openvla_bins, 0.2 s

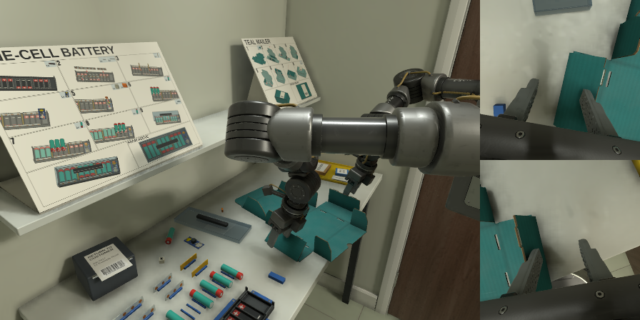R 407 123 1137, -21 79 58, 74 -26 62, 52. L 114 227 891, -22 78 58, 74 -26 62, 59. Base. Camera 613, 0 -92 -39

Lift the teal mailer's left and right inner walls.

120 131 122 128 128 128 28 135 126 135 129 128 127 43 128 128 128
